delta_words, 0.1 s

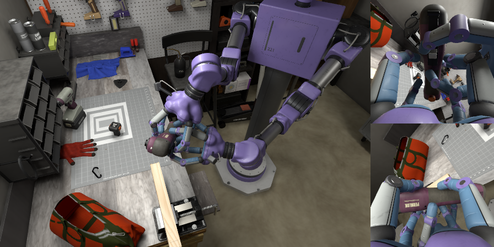R -60 627 511, -47 84 -26, 77 54 35, 68, tips 0 -44 177, 35 -5 175, -8 44 177, -53 7 177. L -35 654 530, -97 -8 22, 2 -97 -25, 87, tips 0 52 179, 54 0 179, 0 -54 179, -54 0 179. Camera 948, 0 74 68, 100 -1 0

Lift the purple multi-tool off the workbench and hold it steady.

R right 1 up 3 away 1 tipaway 0 close 15t498523490i471525483m528464480r531472486 L left 13 up 3 away 1 tipaway 0 close 9t500495500i495500500m500505500r505500500
